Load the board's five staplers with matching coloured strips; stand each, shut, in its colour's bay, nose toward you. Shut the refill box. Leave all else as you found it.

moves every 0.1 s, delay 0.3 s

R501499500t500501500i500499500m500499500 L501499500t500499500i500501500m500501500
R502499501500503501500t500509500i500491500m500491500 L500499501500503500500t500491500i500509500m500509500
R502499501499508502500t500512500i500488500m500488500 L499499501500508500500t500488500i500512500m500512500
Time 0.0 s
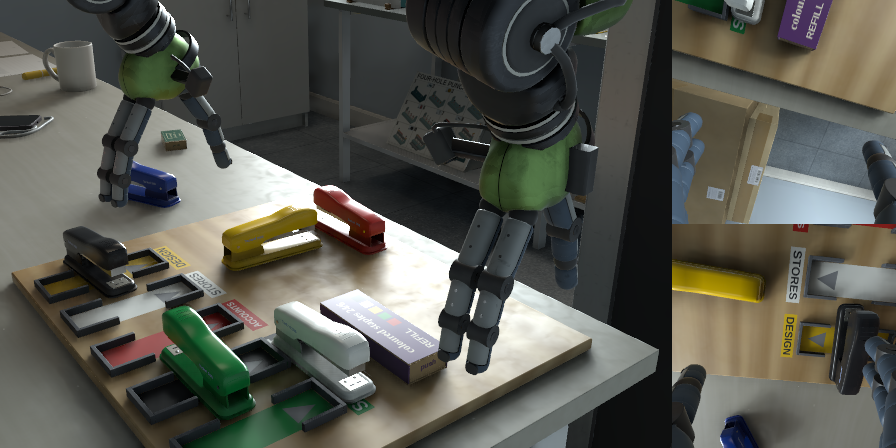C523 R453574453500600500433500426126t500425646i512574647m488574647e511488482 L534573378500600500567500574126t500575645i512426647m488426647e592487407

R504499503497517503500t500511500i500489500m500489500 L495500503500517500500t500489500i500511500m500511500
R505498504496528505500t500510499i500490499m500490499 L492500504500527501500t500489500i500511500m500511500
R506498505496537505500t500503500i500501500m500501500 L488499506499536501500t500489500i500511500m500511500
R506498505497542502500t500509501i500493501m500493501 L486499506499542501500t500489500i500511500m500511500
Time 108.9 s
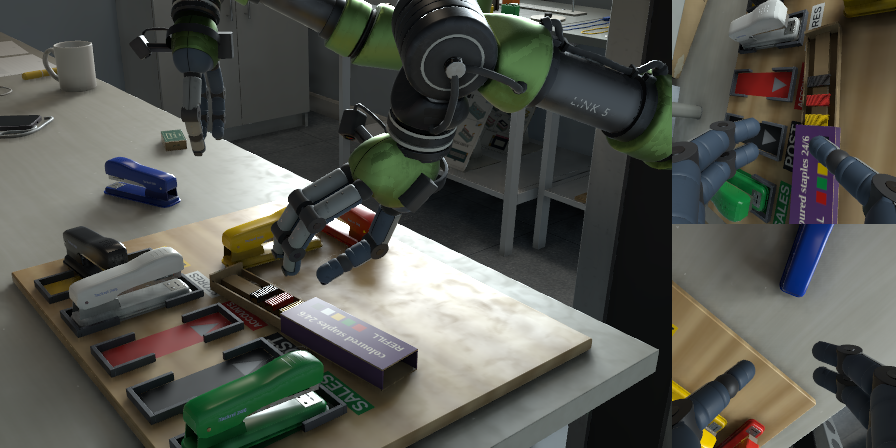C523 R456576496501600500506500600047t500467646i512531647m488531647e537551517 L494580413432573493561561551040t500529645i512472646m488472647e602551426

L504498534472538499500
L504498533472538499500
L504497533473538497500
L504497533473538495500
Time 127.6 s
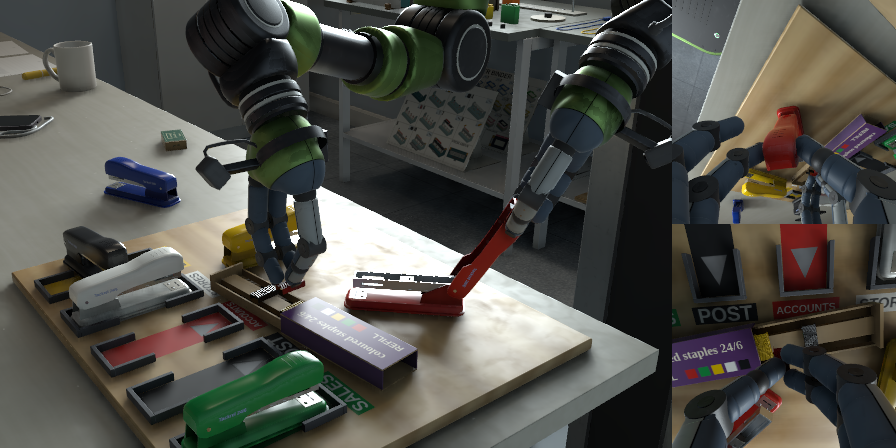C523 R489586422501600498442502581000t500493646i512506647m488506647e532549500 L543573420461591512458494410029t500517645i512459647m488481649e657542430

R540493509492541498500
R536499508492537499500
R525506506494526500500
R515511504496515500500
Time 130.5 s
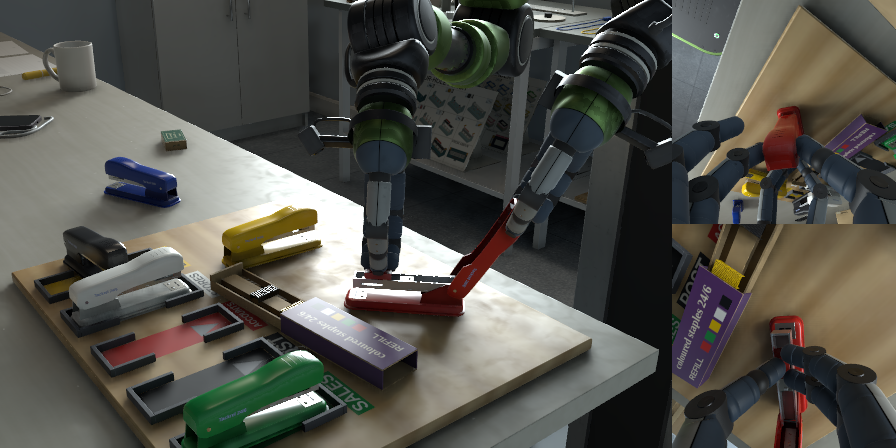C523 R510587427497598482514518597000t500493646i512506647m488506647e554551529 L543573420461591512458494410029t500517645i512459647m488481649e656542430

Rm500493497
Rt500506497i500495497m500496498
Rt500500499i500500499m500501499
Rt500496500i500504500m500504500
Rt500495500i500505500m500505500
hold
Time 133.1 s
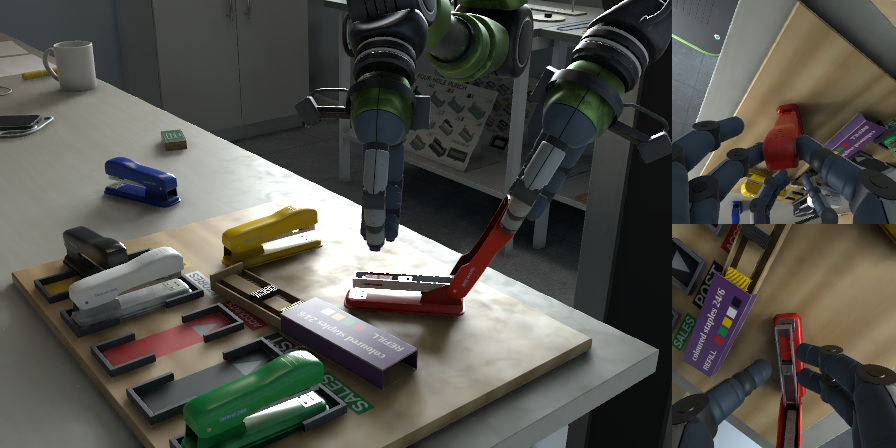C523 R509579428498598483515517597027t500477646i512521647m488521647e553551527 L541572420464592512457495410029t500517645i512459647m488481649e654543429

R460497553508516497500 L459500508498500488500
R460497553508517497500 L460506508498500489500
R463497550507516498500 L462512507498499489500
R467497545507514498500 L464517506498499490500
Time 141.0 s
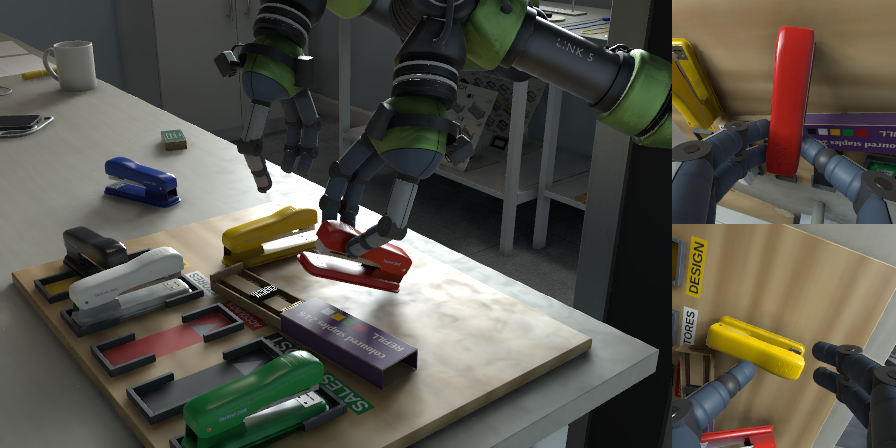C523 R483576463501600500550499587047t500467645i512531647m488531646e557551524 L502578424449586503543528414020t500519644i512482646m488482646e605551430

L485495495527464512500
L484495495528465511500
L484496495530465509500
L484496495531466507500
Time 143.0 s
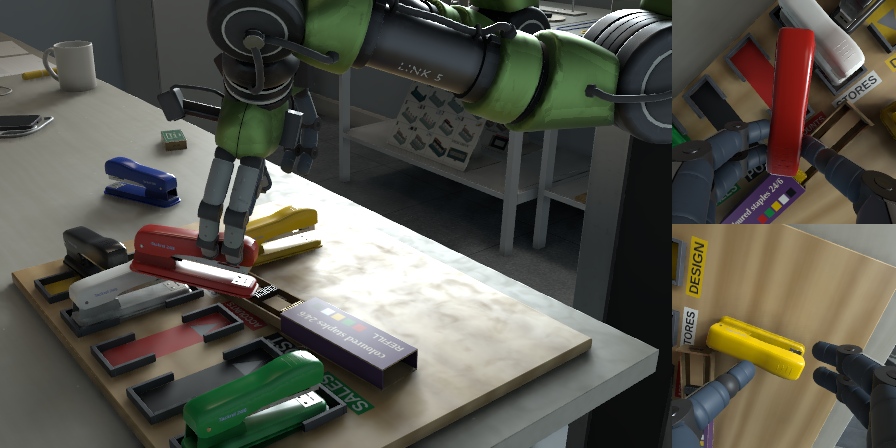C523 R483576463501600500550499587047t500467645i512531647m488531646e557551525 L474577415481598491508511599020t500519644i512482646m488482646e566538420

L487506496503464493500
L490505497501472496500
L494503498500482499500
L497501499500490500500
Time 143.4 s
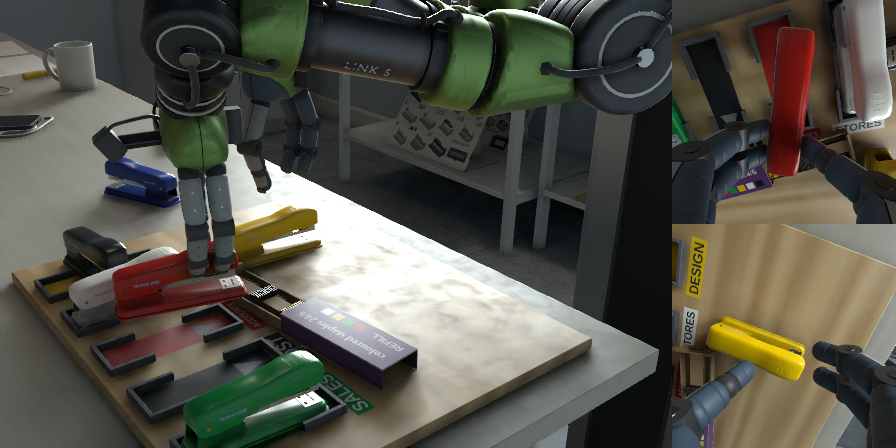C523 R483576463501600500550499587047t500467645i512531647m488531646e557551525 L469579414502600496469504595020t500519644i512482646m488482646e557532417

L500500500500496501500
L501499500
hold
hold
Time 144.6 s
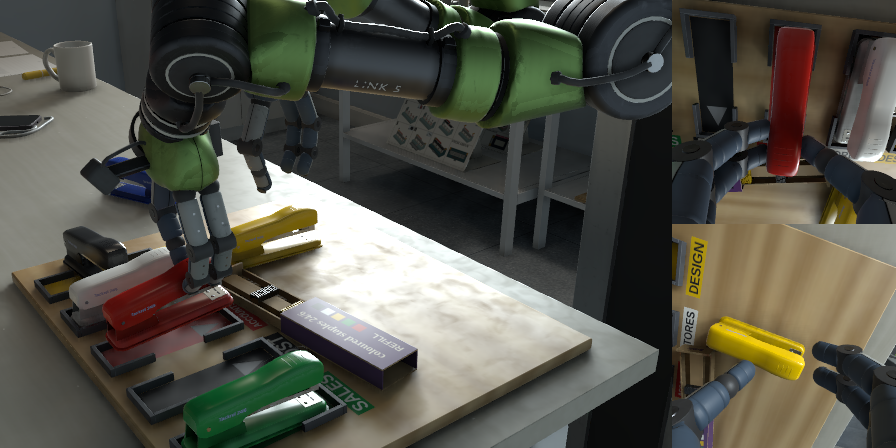C523 R483576463501600500550499587047t500467645i512531647m488531646e557551525 L466582412503600505439498579020t500519644i512482646m488482646e559533416

L497501497500500501500
L498500498499500502500
L501502500496500505500
L504503502494500507500
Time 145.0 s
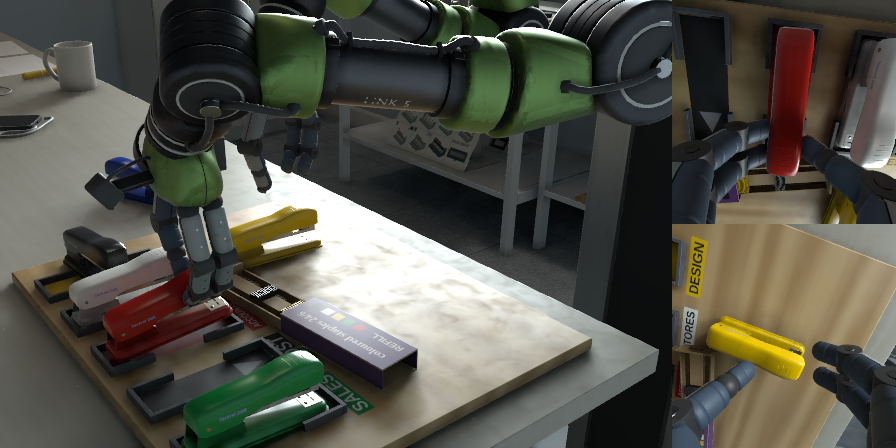C523 R483576463501600500550499587047t500467645i512531647m488531646e557551525 L466585412500600507439495579020t500519644i512482646m488482646e560534416

L506503501495500507500
L505502500497500504500
L502502500496500500500
L499503503494500496500
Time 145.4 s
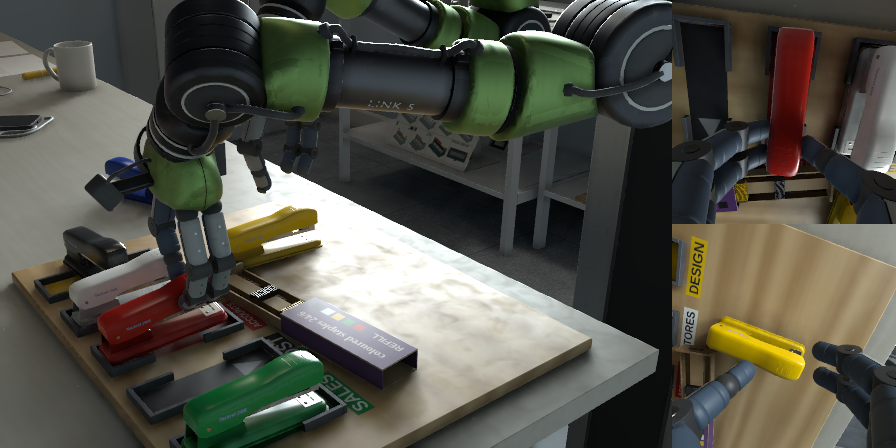C523 R483576463501600500550499587047t500467645i512531647m488531646e557551525 L465586411496600504439495579020t500519644i512482646m488482646e562535416

L498503505493500495500
L498502505493500495500t500481493i500518493
hold
hold
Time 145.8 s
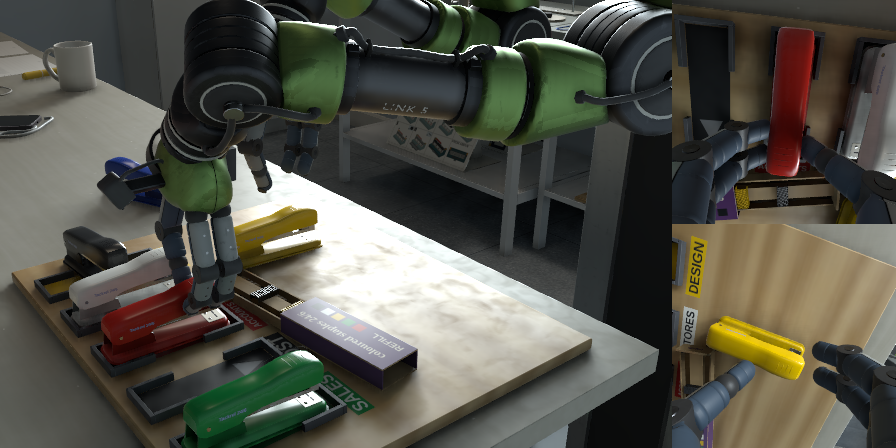C523 R483576463501600500550499587047t500467645i512531647m488531646e557551525 L466587411495600499439498579020t500519644i512482646m488482646e564536418

hold
hold
R498500504 Lt500490497i500509497m500509497
R494500509 Lt500499500i500501500m500501500
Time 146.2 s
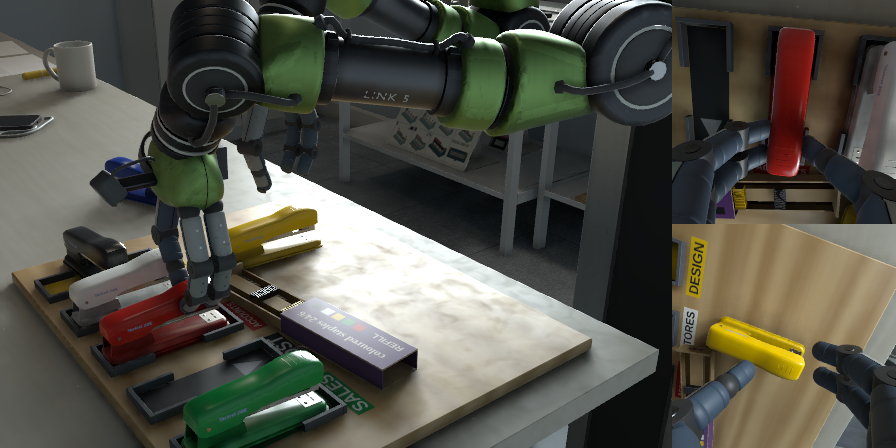C523 R483576463501600500550499587047t500467645i512531647m488531646e557551525 L465588413499600493439505579020t500520645i512483646m488483646e561535419

R489499517 Lt500501500i500499500m500499500
R484499523 Lt500503500i500497500m500497500
R485499522 L501493500t500503500i500497500m500496500
R488499518 L501487501500503500500t500508500i500491500m500491500
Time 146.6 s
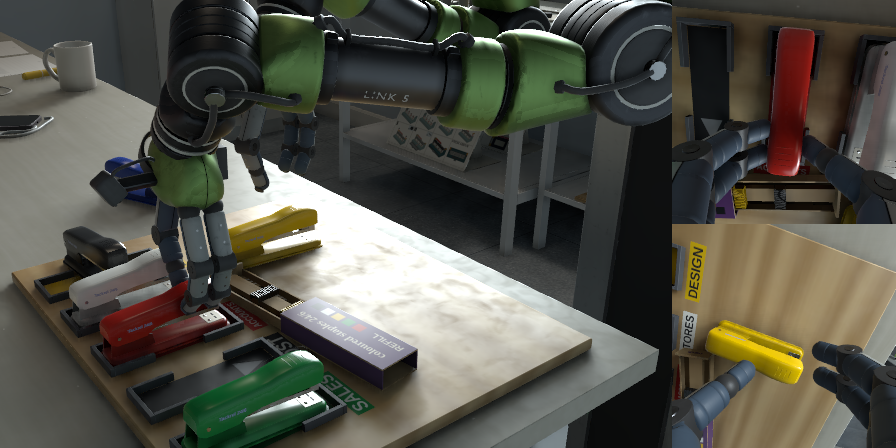C523 R482576464501600500550499587047t500467645i512531647m488531646e557551524 L465588412499600493439505579021t500520645i512482647m488482646e561535419

R493499510 L498481502501513499500
R497499505 L496479504501525499500t500505500
L493483506501537498500
L493489507500543499500
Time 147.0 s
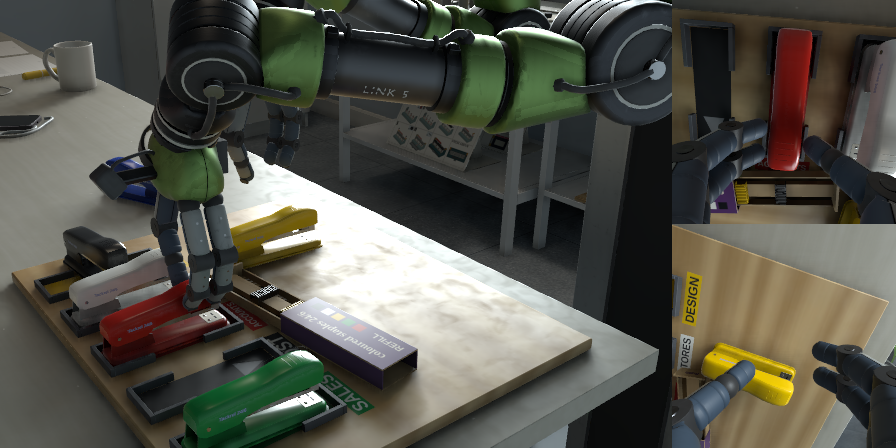C523 R477576471501600500550500587047t500467645i512531647m488531646e557551523 L465586413499600493441505581033t500526645i512476647m488476647e561535419

L492493508499546501500
L493494509498547504500
L494495509495546508500
L495495508493545513500
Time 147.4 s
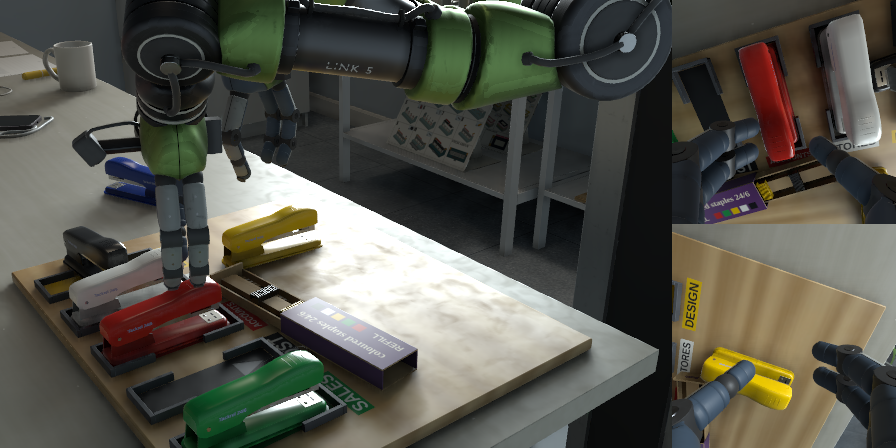C523 R476576472501600500550499587047t500467645i512531647m488531646e557551522 L463581414499600494471506596041t500529645i512472647m488472647e554529418

L495496508490542518500
L496496508488540521500
L496497508485539522500
L496497508482539520500
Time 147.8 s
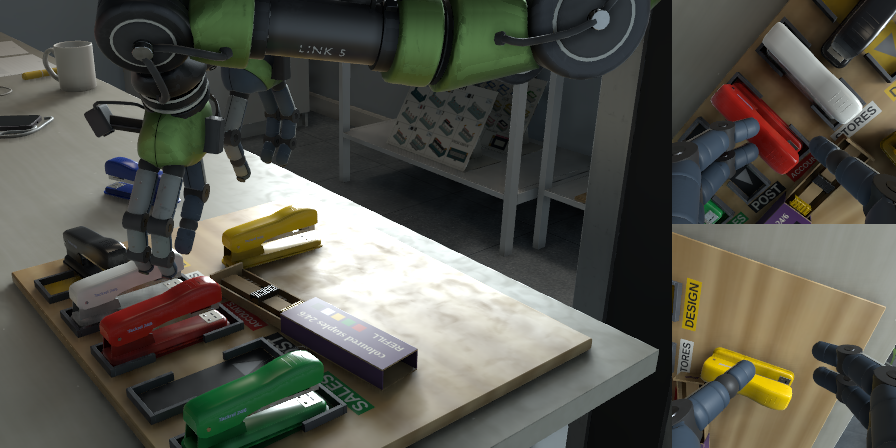C523 R476576472501600500550499587047t500467645i512531647m488531646e557551522 L460580417484598492529513595041t500529645i512472647m488472647e549525419

L494497508479539516500
L494496508476539512500
L493496509474539509500
L493496509473539507500
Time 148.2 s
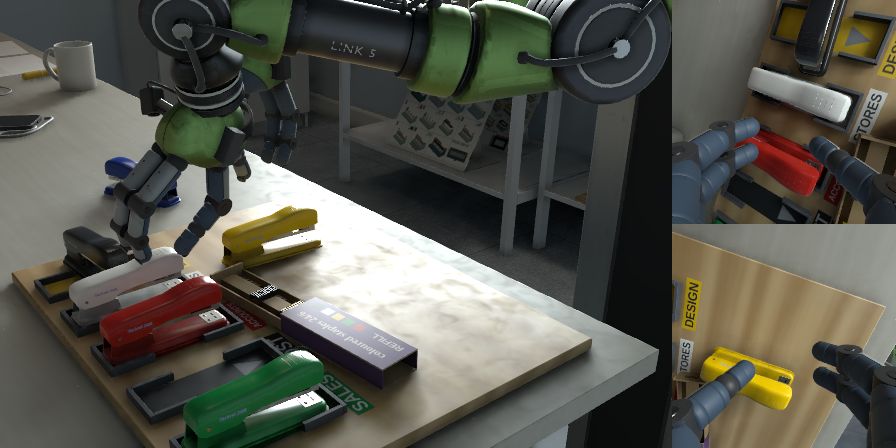C523 R476576472501600500550499587047t500467645i512531647m488531646e557551522 L458579419460591489558535574041t500529645i512472647m488472647e555531423

L493496508473538502500
L493495508473538498500
L492495508473538493500
L492496508474538489500
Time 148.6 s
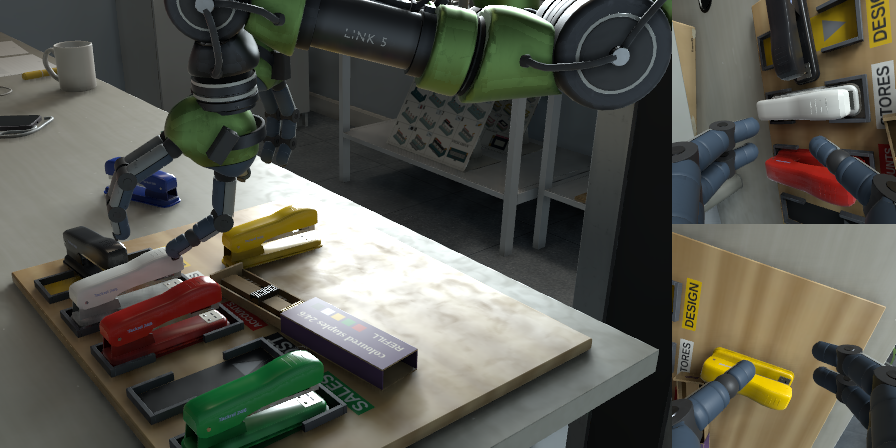C523 R476576472501600500550499587047t500467645i512531647m488531646e557551522 L454577422442580487577559523041t500529645i512472647m488472647e559534427

L492495508477538484500
L492494507480537479500
L492494507483537476500
L492495507485538476500
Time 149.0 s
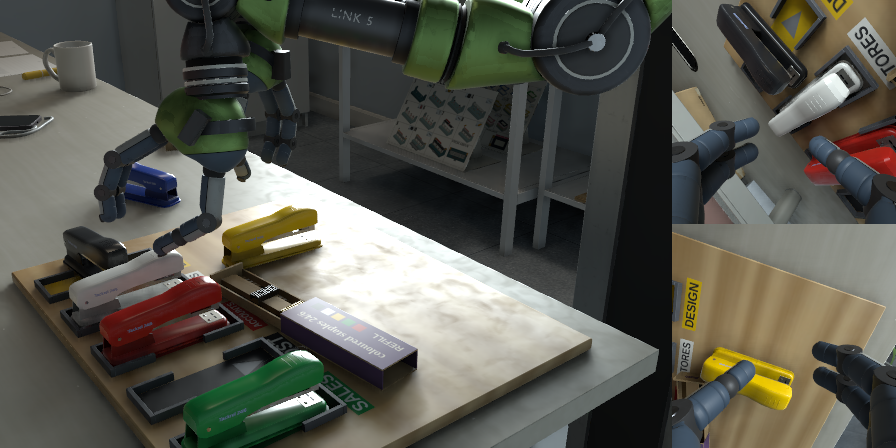C523 R476576472501600500550499587047t500467645i512531647m488531646e557551522 L452576424442580488581554476041t500529645i512472647m488472647e556532432

L492495507488540478500
L492495506490542481500
L492495506493544485500
L492495507494546490500
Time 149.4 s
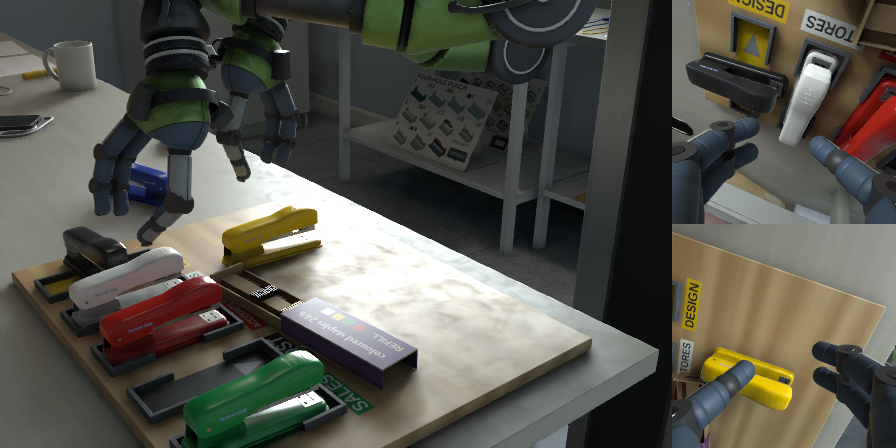C523 R476576472501600500550499587047t500467645i512531647m488531646e557551522 L448575427462592492567522430041t500529645i512472647m488472647e545522436

L492495507496547495500
L492495507498548499500
L493495506499548502500
L493495506500548504500
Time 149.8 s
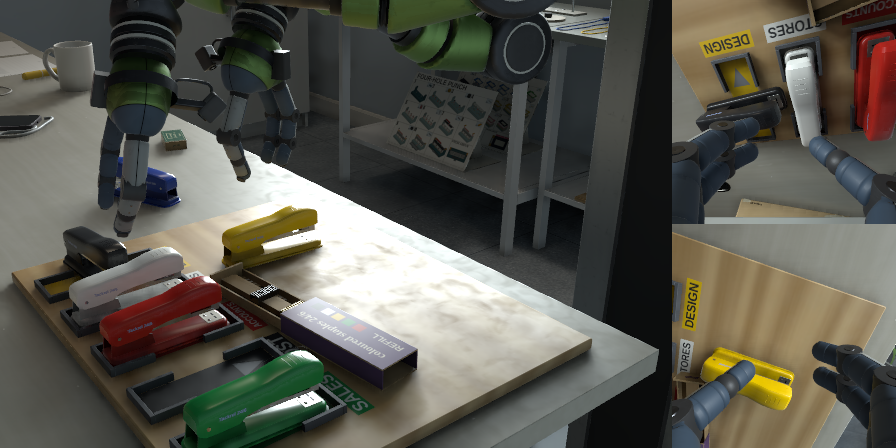C523 R476576472501600500550499587047t500467645i512531647m488531646e557551522 L445574430476597500527507404041t500529645i512472647m488472647e540516437

L493496506501547504500
L492496506501547504500
L492501506501545504500
L493507505502541504500
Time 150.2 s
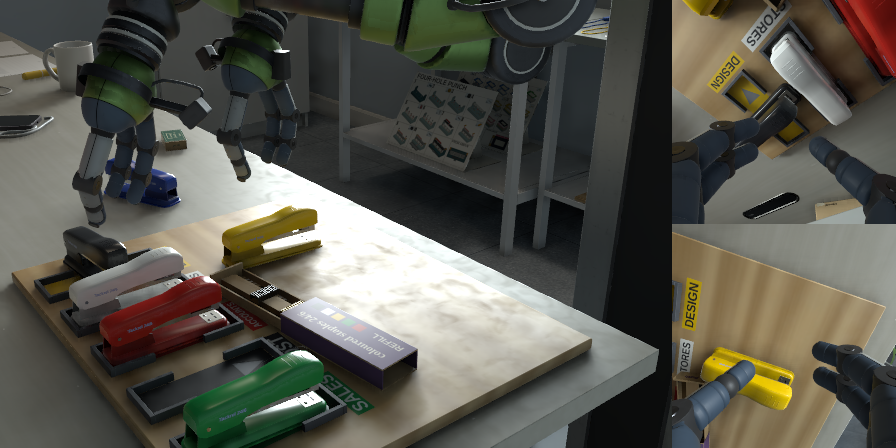C523 R476576472501600500550499587047t500467645i512531647m488531646e557551522 L442573432478597512472506404041t500529645i512472647m488472647e545522436

L495512503502529503500
L498515502501516502500
L500512501
hold
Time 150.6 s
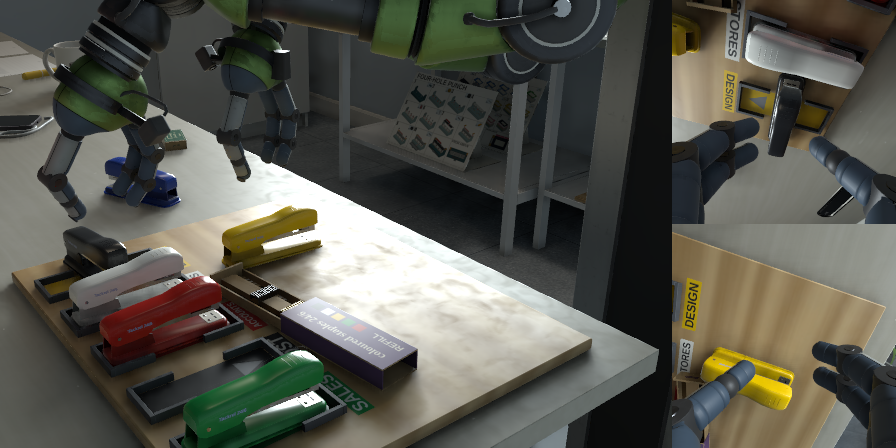C523 R476576472501600500550499587047t500467645i512531647m488531646e557551522 L440574435484596524429505430041t500529645i512472647m488472647e548525432

hold
hold
hold
L502504499
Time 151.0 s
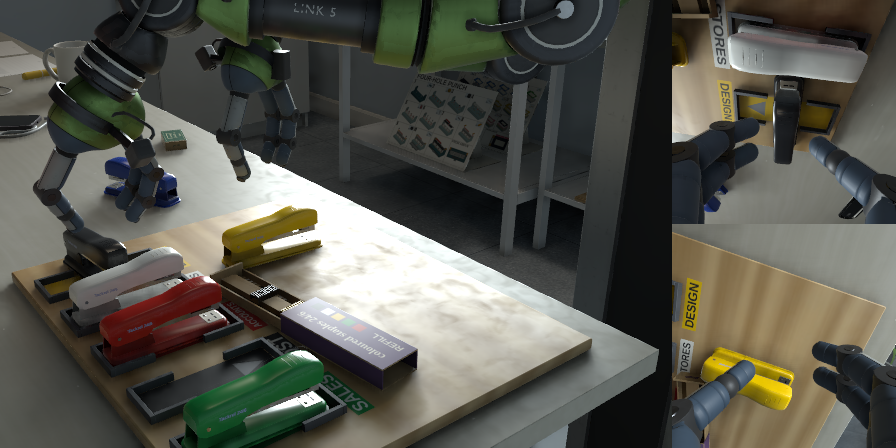C523 R476576472501600500550499587047t500467645i512531647m488531646e557551522 L439578435485596526423505436041t500529645i512472647m488472647e548525431

L502509500500499500500
L503519500
L502524500500498500500
L502524500
L502519500
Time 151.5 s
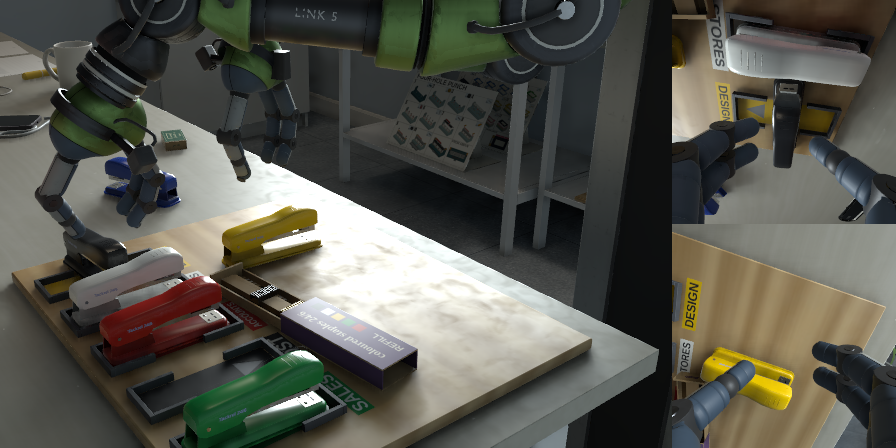C523 R476576472501600500550499587047t500467645i512531647m488531646e557551522 L439580435485595525423505436041t500529645i512472647m488472647e548525431

L502511500
hold
L501501500
hold
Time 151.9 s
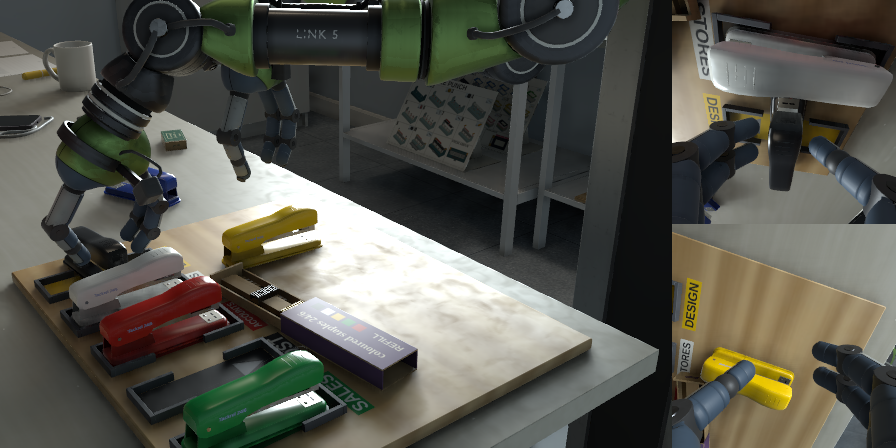C523 R476576472501600500550499587047t500467645i512531647m488531646e557551522 L439587435485596525424505435041t500529645i512472647m488472647e548525431

hold
hold
Lt500496500i500506500m500505500
hold
Lt500496500m500505500
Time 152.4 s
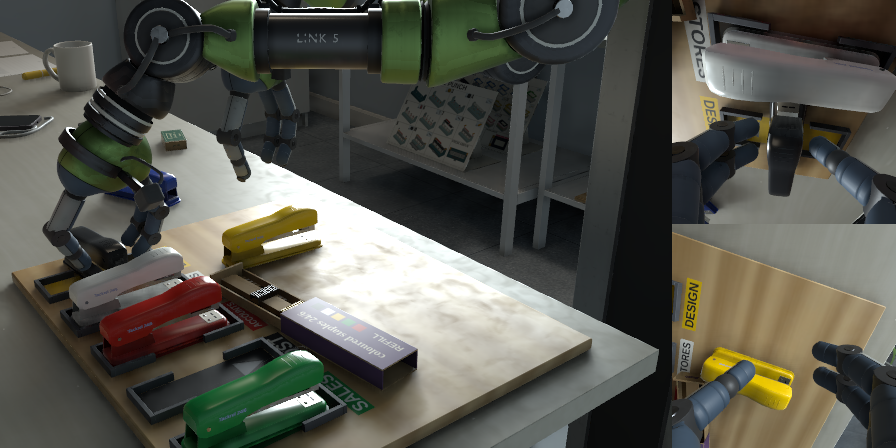C523 R476576472501600500550499587047t500467645i512531647m488531646e557551522 L439588435485596525424505435041t500529645i512472647m488472647e548525431

Lt500496501i500506500m500505500
Lt500496500i500506500m500505500
Lt500495500i500506500m500505500
Lt500495500i500506500m500505500
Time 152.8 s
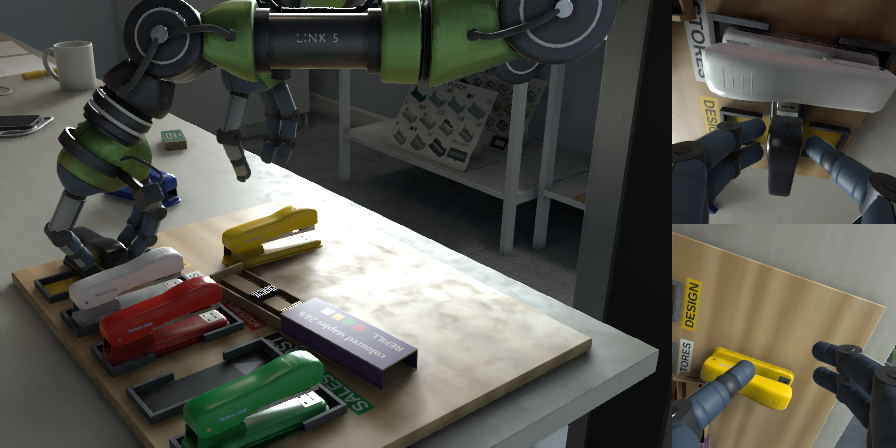C523 R476576472501600500550499587047t500467645i512531647m488531646e557551522 L439588435485596525424505435032t500526645i512477647m488476647e548524431

Lt500495500i500500499m500505500
Lt500496499i500505498m500503499
Lt500488495i500511496m500509496
Lt500481491i500518493m500516493
Lt500479490i500519493m500517493
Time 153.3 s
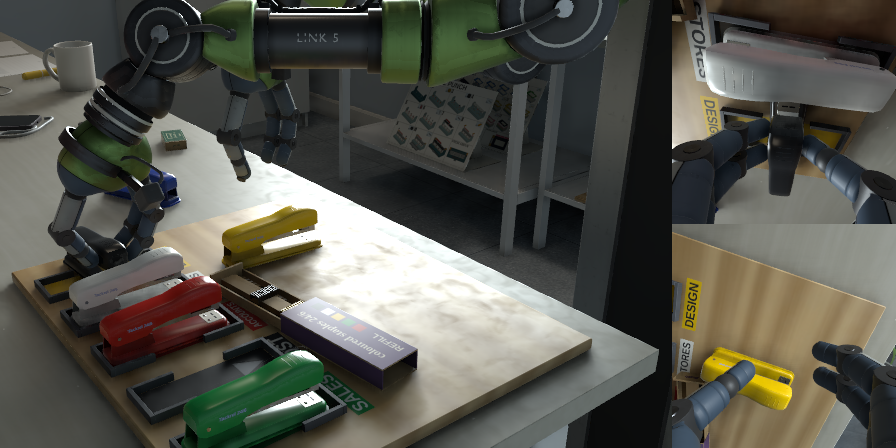C523 R476576472501600500550499587047t500467645i512531647m488531646e557551522 L439588435485596525424505435023t500521646i512481647m488481647e548525431

R499498503 Li500519493m500517494
R496495507
R490489516 L502495499
R482483525 L502488500
R476478533 L503477500
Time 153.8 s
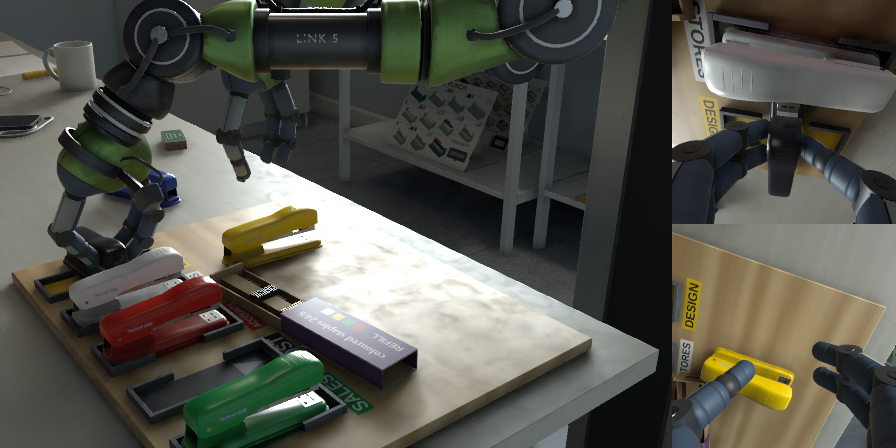C523 R476576472501600500550499587047t500467645i512531647m488531646e557551522 L439588435485596525424505435020t500519644i512482647m488482646e548524431

R473476537 L504464502
R475477535 L512457507501498500500
R481482528 L525458515501495500500m500518493
R488488518 L540468523501492500500
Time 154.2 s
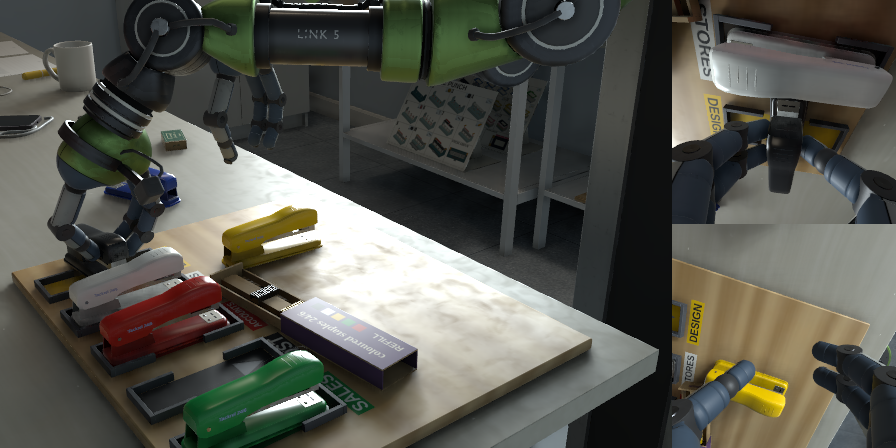C523 R471572479501600500550500587047t500467645i512531647m488531646e553552520 L440585435485596525424505435020t500519644i512482647m488482647e548525431

R495493509 L552480530501490501500
L559490535501488501500
L562496537501487501500
R501499500 L562499538501487500500
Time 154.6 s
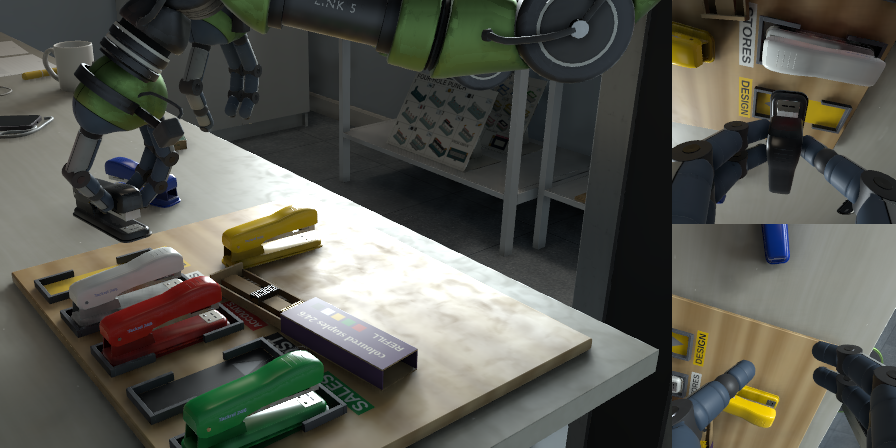C523 R463566489501600500550500587047t500467645i512531647m488531646e546552518 L446573439483595525427505431020t500519644i512482647m488482647e554530433

L563500538501487500500
L563500538501487500500
L563499538501487500500
L563501538500487500500
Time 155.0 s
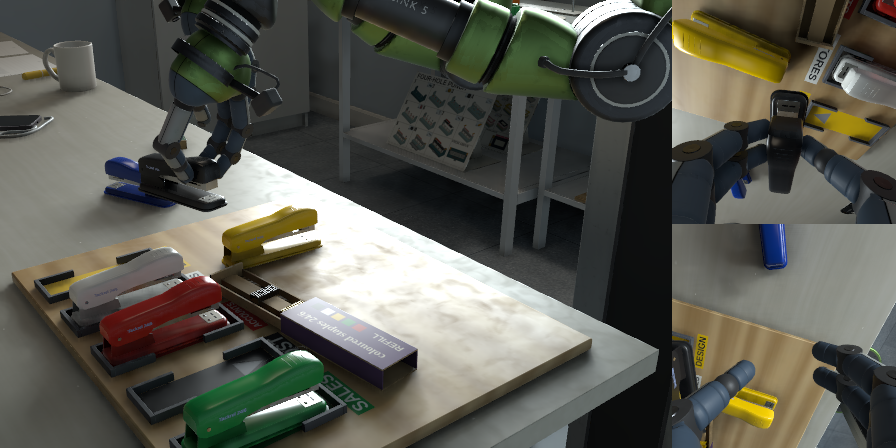C523 R462565490501600500550499587047t500467645i512531647m488531646e545552518 L465570451478595523438505422020t500519644i512482647m488482647e570540437

L562505537500488500500
L553515532500489500500
L539529523501492500500
L523536514
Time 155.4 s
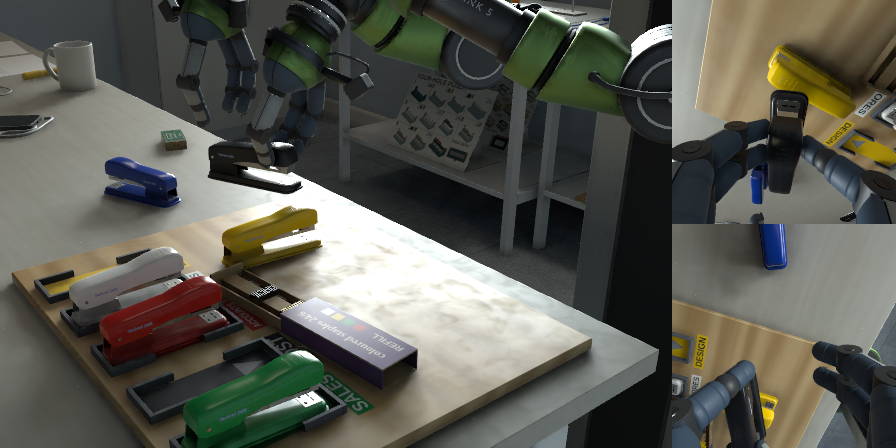C523 R462565490501600500550499587047t500467645i512531647m488531646e545552517 L485570464475595520450505414020t500519644i512482647m488482647e584546440

L512534506
L505523502500499500500
L503512500
hold
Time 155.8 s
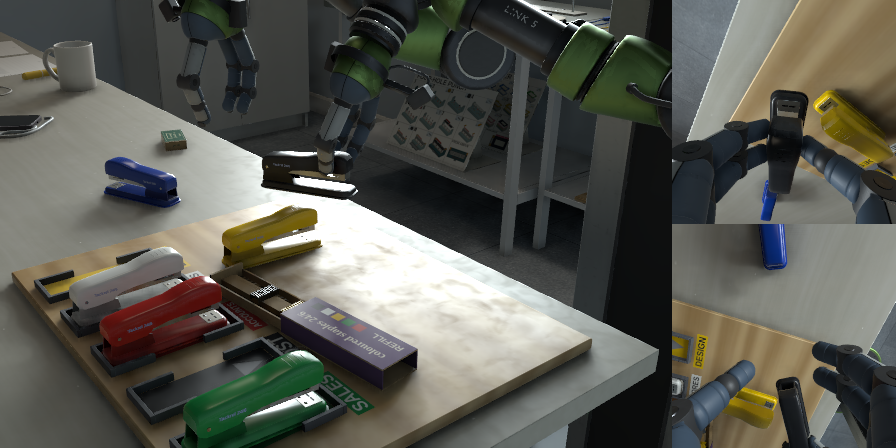C523 R462565490501600500550499587047t500467645i512531647m488531646e545552517 L499578472473595518459505409020t500519644i512482647m488482647e594549440

hold
L501499500
hold
L501499500
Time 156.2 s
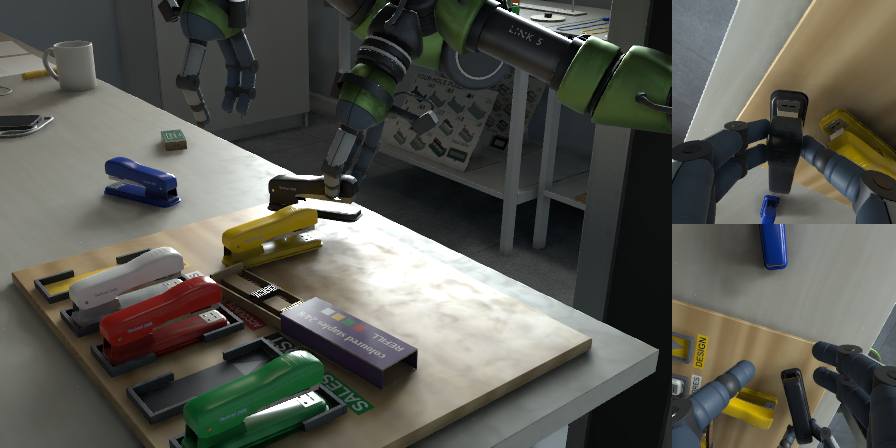C523 R462565490501600500550499587047t500467645i512531647m488531646e545552517 L500584473473595517460505409020t500519644i512482647m488482647e596550439

L501502500501501501500
L500505501501501502500
L500508500
L501509500
L501509500
L501507500
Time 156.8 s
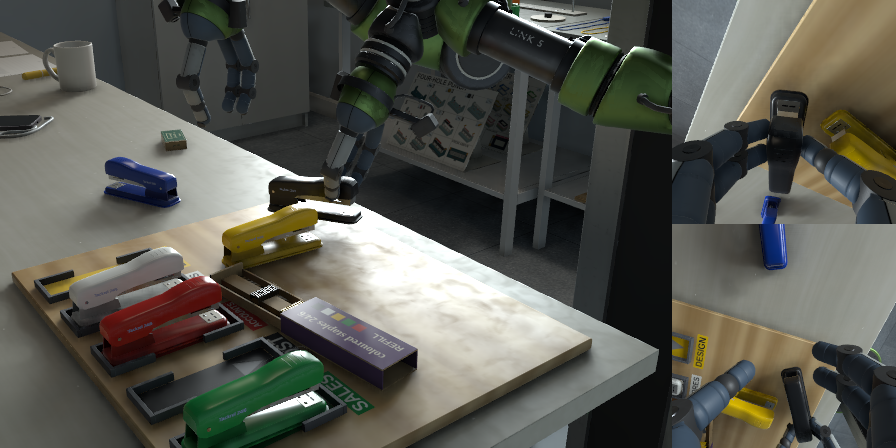C523 R462565490501600500550499587047t500467645i512531647m488531646e545552517 L500585473472594518459505409020t500519644i512482647m488482647e597550439

L501504500
Lt500481492m500519492
hold
hold
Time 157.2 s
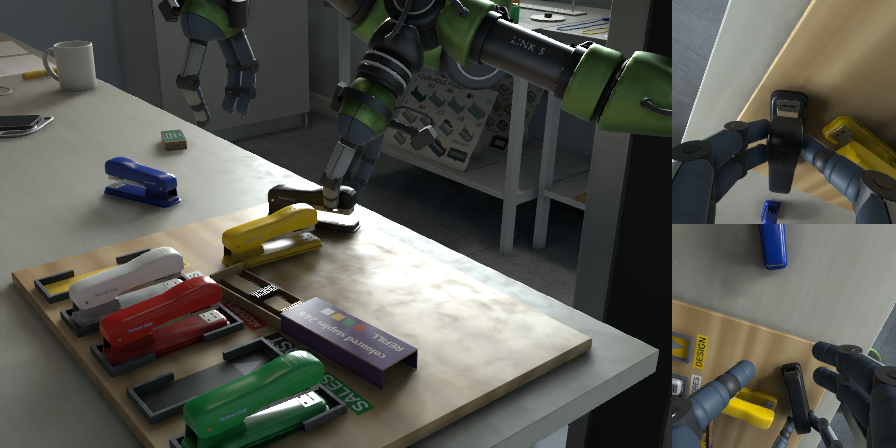C523 R462565490501600500550499587047t500467645i512531647m488531646e545552517 L500588473472594518459505409020t500519644i512482647m488482647e597550439

Lt500490497i500510497m500509497
Lt500499500i500500501m500500501
Lt500501500i500498500m500498500
Lt500502500i500497500m500497500
Lt500503499i500496499m500496499
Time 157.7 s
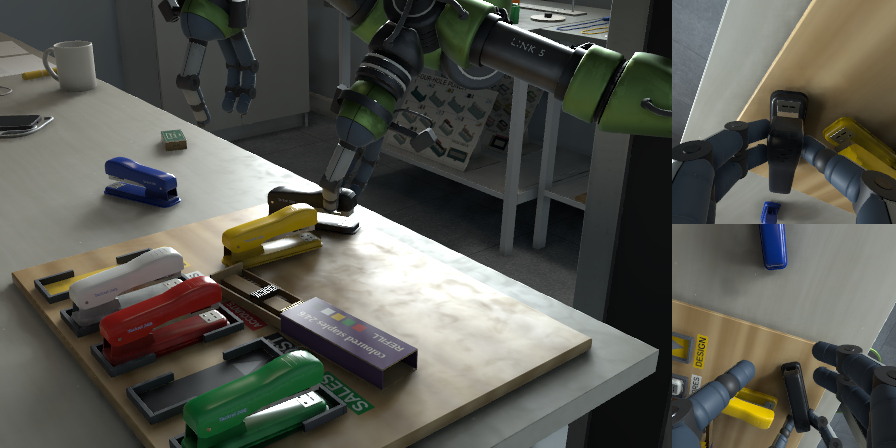C523 R462565490501600500550499587047t500467645i512531647m488531646e545552517 L500588473471594518459505409020t500519644i512482647m488482646e598550439

Lt500508500i500491500m500491500
Lt500516500i500485500m500485500
Lt500512501
Lm500492500
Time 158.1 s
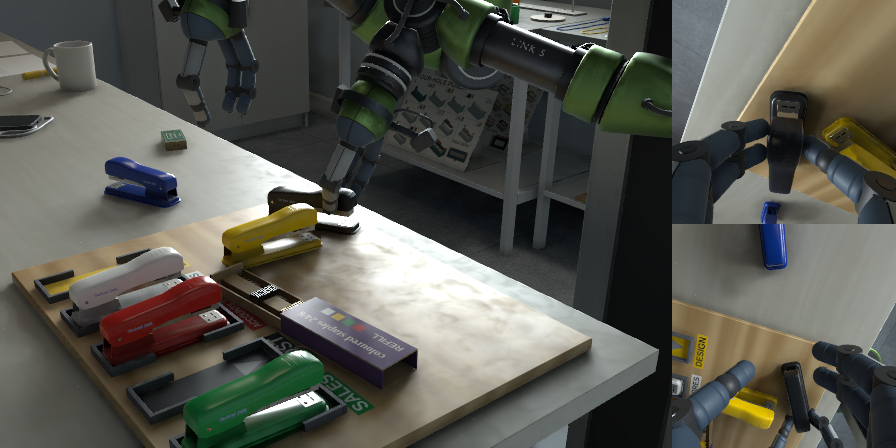C523 R462565490501600500550499587047t500467645i512531647m488531646e545552517 L500588473471594518459505409026t500522645i512479647m488479647e598550438

hold
Lt500501500
hold
L501496500
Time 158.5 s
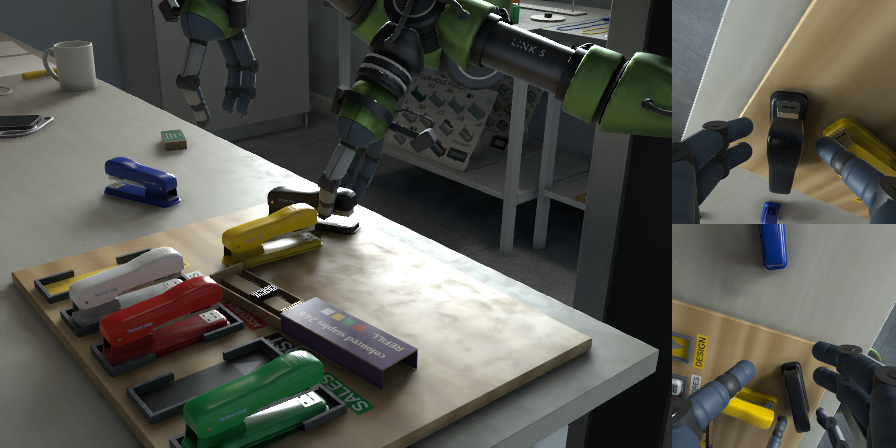C523 R462565490501600500550499587047t500467645i512531647m488531646e545552517 L500588473471594518459505409053t500536645i512466647m488466647e598550438

L501490500500499500500
L503483498502492501500
L505480495504481502500
L508482492508470504500
L509488490513462506500
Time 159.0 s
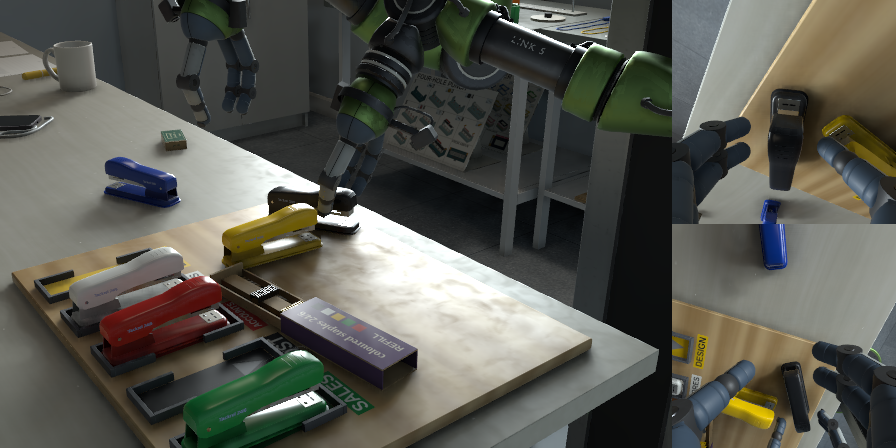C523 R462565490501600500550499587047t500467645i512531647m488531646e545552517 L500587473471594518460505409055t500536645i512465647m488465647e597550439

L510494489519460507500
L510497488524461508500
L510497487529463506500
L510497487532465503500
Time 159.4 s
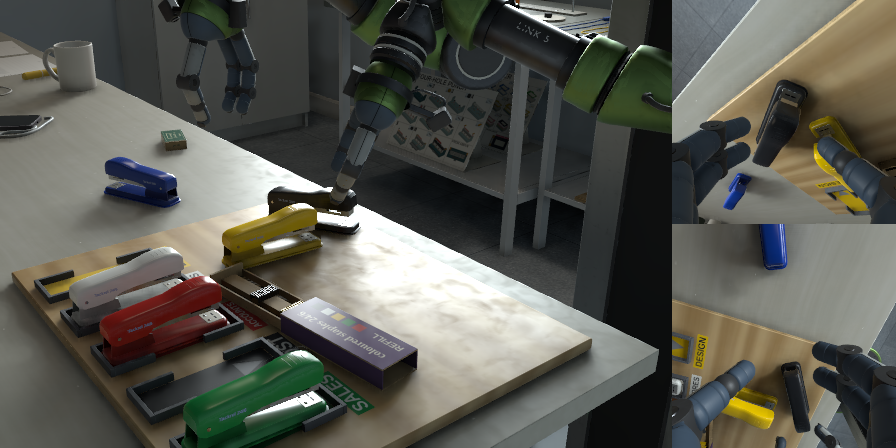C523 R462565490501600500550499587047t500467645i512531647m488531646e545552517 L502582471461590517492514401055t500536645i512465647m488465647e598550439

L509497487535468499500
L509498487538471496500
L509498487540474494500
L509497487541476492500
